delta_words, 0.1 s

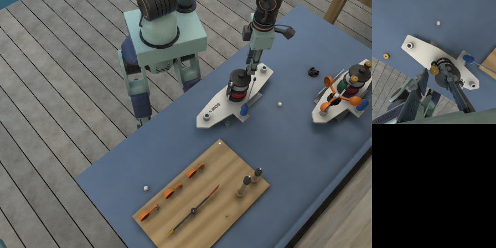R 224 822 667, 0 100 0, 2 0 -100, 34. Base. Camera 1004, 0 88 47, 100 0 0

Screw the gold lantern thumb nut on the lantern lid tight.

R near 1 ccw 26
